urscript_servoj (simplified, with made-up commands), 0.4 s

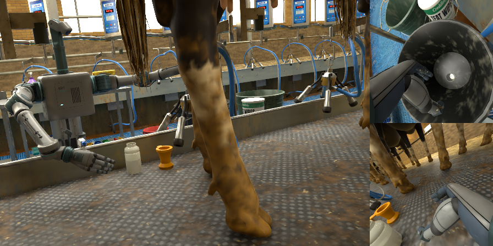R joints 89 17 42 43 50 -50 -28, 702 -25 262, -21 84 -50, 97 24 0, 79, tips 15 0 122, 21 94 122, 3 95 123, -12 96 119, -28 95 102. L joints 100 102 94 58 -69 -127 94, 232 757 373, -11 -45 -88, 19 -88 43, 68, tips 15 -6 122, 21 -89 123, 4 -89 123, -12 -90 119, -27 -90 104. Torso joints 728. Camera 1968 -396 664, -84 51 -21, 53 84 -9
right: servoj([1.5450, 0.2974, 0.7346, 0.7508, 0.8772, -0.8692, -0.4883])
right: rq_move(38)
right: set_thumb([0.015, 0.000, 0.122])
right: set_index([0.021, 0.094, 0.122])
right: set_middle([0.003, 0.095, 0.123])
right: set_ring([-0.012, 0.096, 0.119])
right: set_little([-0.028, 0.095, 0.102])
left: servoj([1.7492, 1.7740, 1.6379, 1.0174, -1.2107, -2.2227, 1.6443])
left: rq_move(67)
left: set_thumb([0.015, -0.006, 0.122])
left: set_index([0.021, -0.089, 0.123])
left: set_middle([0.004, -0.089, 0.123])
left: set_ring([-0.012, -0.090, 0.119])
left: set_little([-0.027, -0.090, 0.104])
set_torso([0.728])

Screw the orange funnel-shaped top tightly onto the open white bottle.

right: servoj([1.5245, 0.2991, 0.7641, 0.7654, 0.8895, -0.8985, -0.5144])
right: rq_move(0)
right: set_thumb([0.015, -0.008, 0.122])
right: set_index([0.021, 0.101, 0.120])
right: set_middle([0.004, 0.103, 0.123])
right: set_ring([-0.012, 0.101, 0.119])
right: set_little([-0.028, 0.100, 0.099])
left: servoj([1.7602, 1.7216, 1.7028, 0.9750, -1.1918, -2.3514, 1.6841])
left: set_middle([0.004, -0.090, 0.123])
left: set_ring([-0.012, -0.089, 0.119])
left: set_little([-0.027, -0.091, 0.104])
